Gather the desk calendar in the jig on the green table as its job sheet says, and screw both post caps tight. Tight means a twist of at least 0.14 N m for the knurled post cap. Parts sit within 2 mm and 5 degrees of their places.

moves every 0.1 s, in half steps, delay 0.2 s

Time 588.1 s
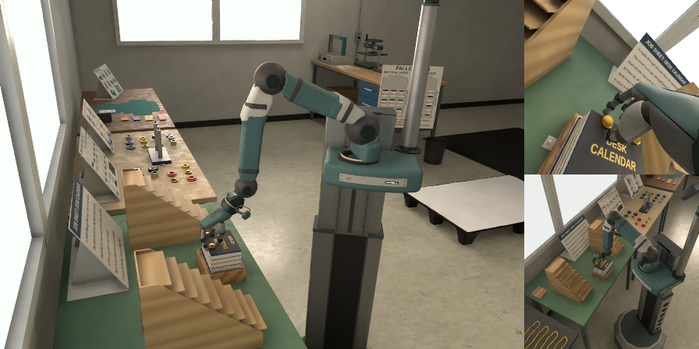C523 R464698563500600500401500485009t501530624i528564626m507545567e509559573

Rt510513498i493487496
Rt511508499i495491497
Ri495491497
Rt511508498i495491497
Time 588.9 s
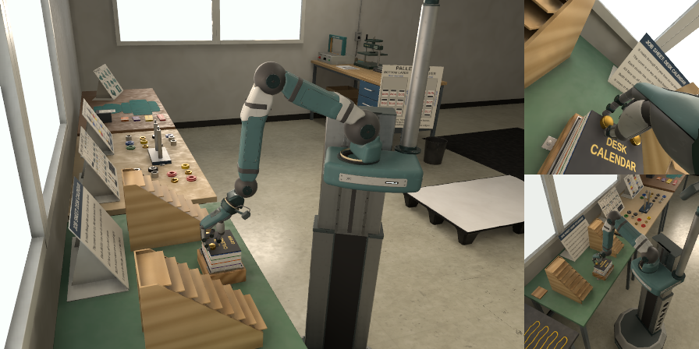C523 R464698562500600500401500485005t506533625i524561626m507545569e509559573

Rt510513496
Ri498487496
Rt502499499i498501499
Rt501496499i499504499
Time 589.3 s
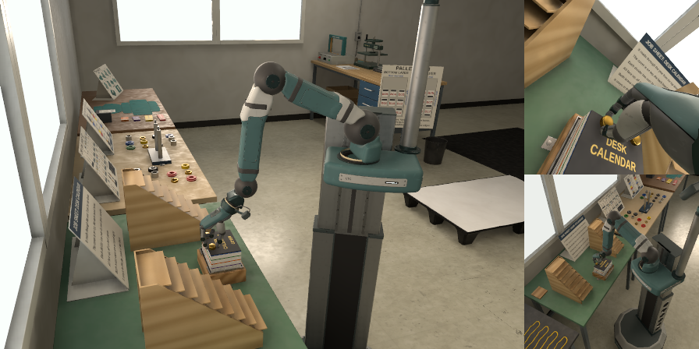C523 R464698563500600500401500485008t514531625i516564626m507545570e509559573

Rt500495500i500504500
Rt496497500i504502500
Rt490500500i510499500
Rt486505500i513495500
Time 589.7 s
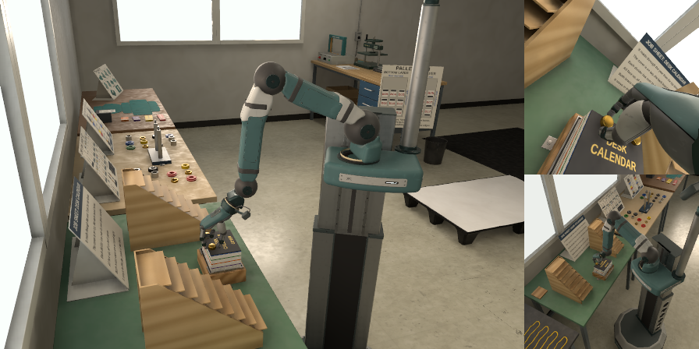C523 R464698562500600500401500485014t515527624i516568626m507545570e509559573

Rt487507500i511493500
Rt495508500i504492500
Rt504511499i497490498
Rt510513498i493487496
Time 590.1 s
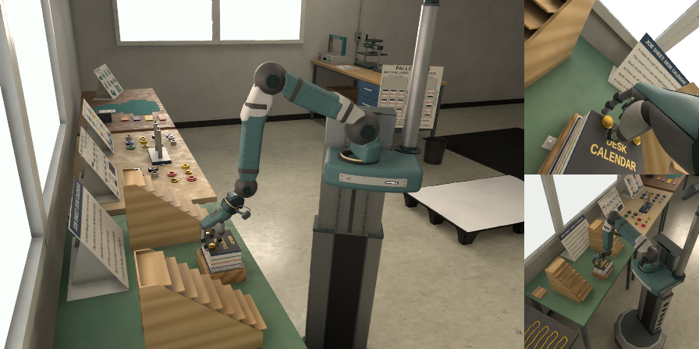C523 R464698563500600500401500485008t500531624i530562626m507545570e509559573

Rt511508499i494490497
Rt511507499i495491497
hold
Rt511509498i495491497
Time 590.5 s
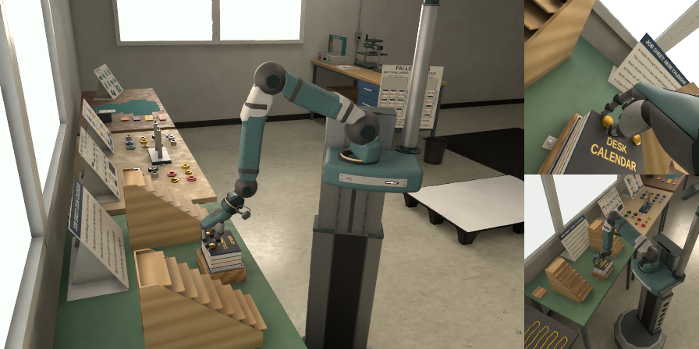C523 R464698562500600500401500485002t503535624i527559626m507545570e509559573

Rt511510497i494491496
Rt512510496i494490496
Rt511511496i495489496
Rt510512496i496488496
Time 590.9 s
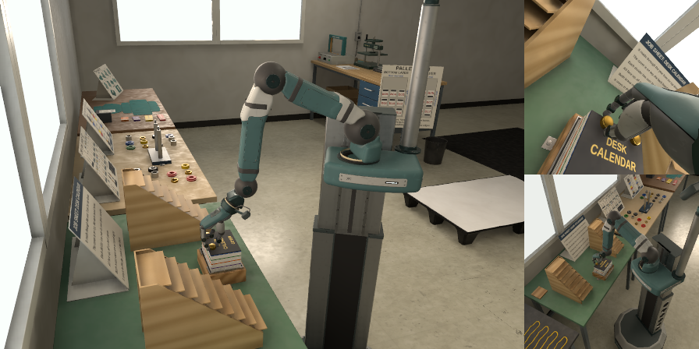C523 R464698562500600500401500485006t507532625i522562626m507545570e509559573

hold
Rt503500500i497500500
Rt501497500i499503500
Rt501495499i500504499
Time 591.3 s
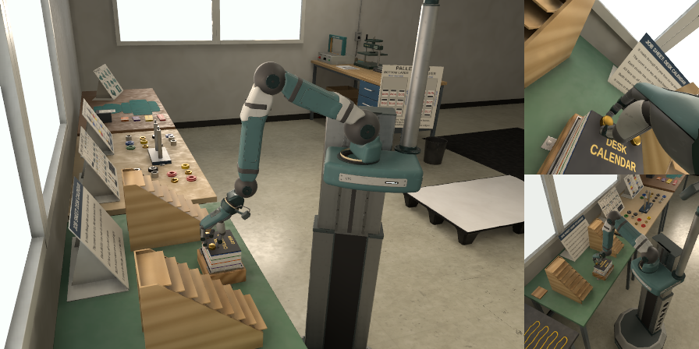C523 R464698563500600500401500485009t514531624i516564626m507545570e509559573

Rt498496499i502503499
Rt492499500i507500500
Rt487504500i512497500
Rt487507500i513494500
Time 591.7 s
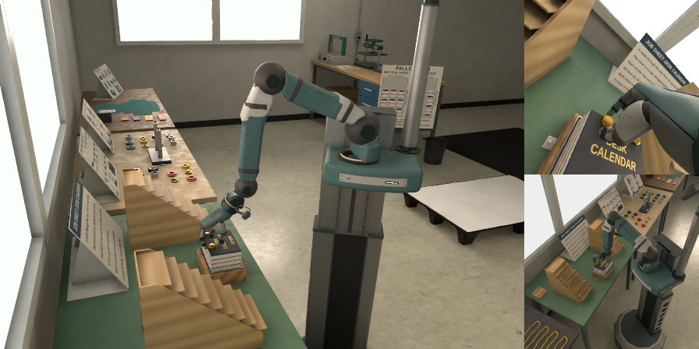C523 R464698563500600500401500485015t514526624i517568626m507545570e509559573

Rt492508500i507493500
Rt501509500i500491499
Rt508512499i495488497
Rt510512498i494487496
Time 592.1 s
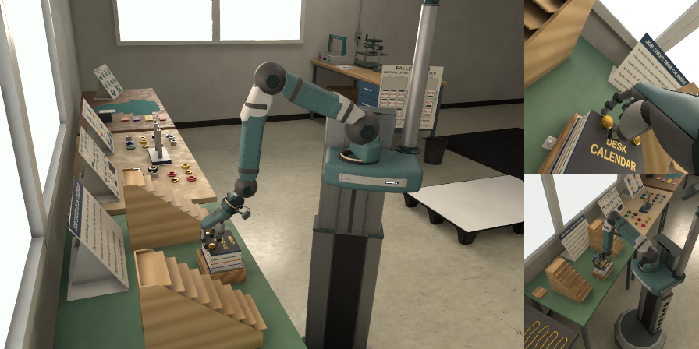C523 R464698563500600500401500485007t500532624i530562626m507545570e509559573

Rt511508499i495491497
Ri495491497
Rt511508498i494491497
Rt511509497i494491496
